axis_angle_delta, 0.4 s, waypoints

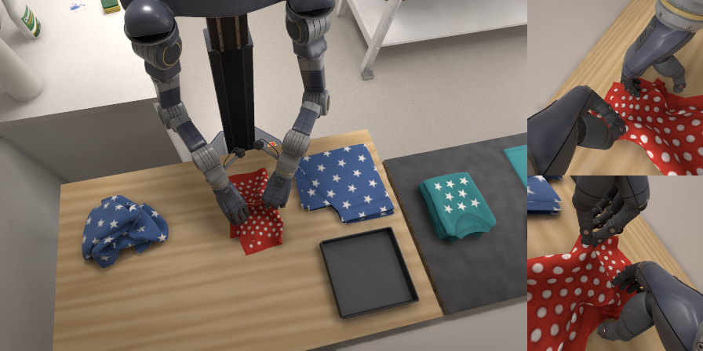R 449 -89 840, 1 0 -100, 91 40 1, 67, tips 15 6 125, 21 88 126, 4 88 126, -13 88 122, -27 90 109. L 459 15 881, -2 -9 -100, -83 56 -3, 0, tips 20 -41 124, 21 -51 126, 8 -50 125, -13 -47 122, -28 -49 109. Base. Camera 781 -87 1852, -39 10 -92, 22 97 1

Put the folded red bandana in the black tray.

right position: -0.4 -0.2 -2.1; rotation: 0.42 -0.91 -0.01 0.4; gripper: 6.7; thumb: 0.0 0.0 0.0; index: 0.0 0.0 0.0; middle: 0.0 0.0 0.0; ring: 0.0 0.1 0.0; little: 0.0 0.0 0.0
left position: 0.0 0.0 0.0; thumb: 0.2 -3.7 -2.2; index: -0.2 2.4 -1.2; middle: -0.3 1.1 -0.6; ring: 0.0 0.0 0.0; little: 0.0 0.0 0.0
base: 0.0 0.0 0.0
